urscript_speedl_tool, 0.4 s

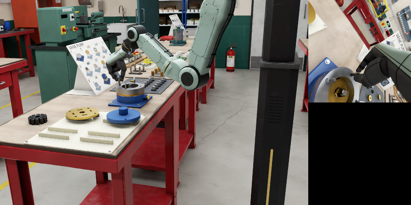R -181 375 1599, 10 94 32, -96 0 30, 0, tips 20 45 148, 22 69 150, 8 54 75, -14 52 67. Base. Camera 490, -1 30 95, 100 2 0

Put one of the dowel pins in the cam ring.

speedl(in_tool([0.003, 0.000, 0.010, 0.00, 0.00, 0.00]), a=5)
rq_move(255)
set_thumb([0.000, 0.000, 0.000])
set_index([0.000, 0.000, 0.000])
set_middle([0.000, 0.000, 0.000])
set_ring([0.000, 0.000, 0.000])
set_base([0.000, 0.000, 0.000])
